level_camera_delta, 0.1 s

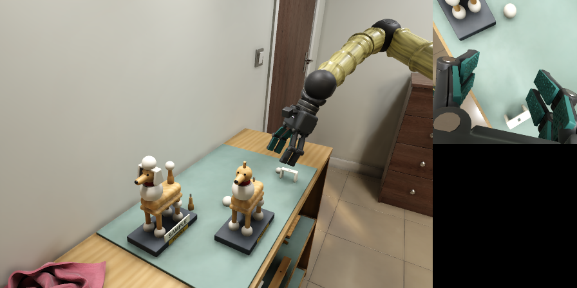R 207 395 795, -41 91 -12, -27 0 96, 77. Camera 549, 1 42 91, 100 -2 0

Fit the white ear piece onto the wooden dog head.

R513515519500482501500
